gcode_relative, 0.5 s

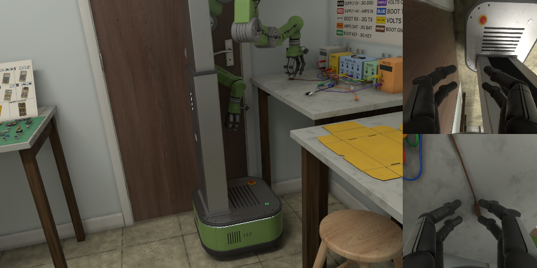R 415 97 885, 0 0 -100, -92 -39 0, 30, tips 19 -23 146, 18 23 147, -18 23 147, -18 -23 146. L 56 192 600, -25 0 -97, 0 -100 0, 50, tips 18 33 146, 18 -33 146, -18 -33 146, -18 33 146. Base. Camera -407 -1714 1305, 14 93 -35, 98 -19 -10

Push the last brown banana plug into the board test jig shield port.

T1 G91 G1 X-4.6 Y-10.7 Z0.3 A-0.1 B0.0 C7.4 S30.4
T2 G91 G1 X0.0 Y0.0 Z0.0 A0.0 B0.0 C0.0 S50.4
